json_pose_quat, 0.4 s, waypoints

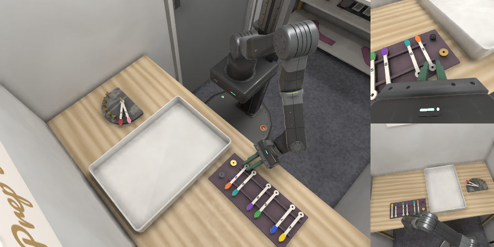R 448 374 852, 74 -30 -61, -38 -92 0, 18. Base. Camera 834 492 1864, -29 -39 -87, -73 68 -7
{"arm": {"position": [0.448, 0.374, 0.852], "rotation": [0.087, 0.879, -0.173, 0.435], "gripper": 0.018}, "base": [0.000, 0.000, 0.000]}

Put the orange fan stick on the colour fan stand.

{"arm": {"position": [0.450, 0.370, 0.883], "rotation": [0.086, 0.880, -0.169, 0.435], "gripper": 0.000}}
